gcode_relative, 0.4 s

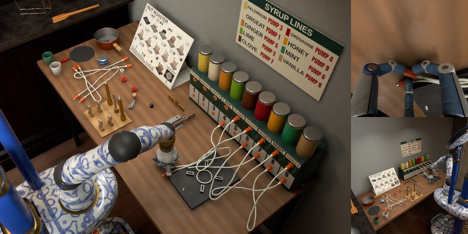R 441 -74 4, -1 -3 -100, 54 -84 2, 17, tips 0 -17 132, 14 7 132, -16 8 124. Base. Camera -22 -772 1324, 38 53 -76, 81 -59 0

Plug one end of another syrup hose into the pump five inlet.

G91 G1 X-3.9 Y2.7 Z9.3 A0.0 B0.0 C0.0 S16.5
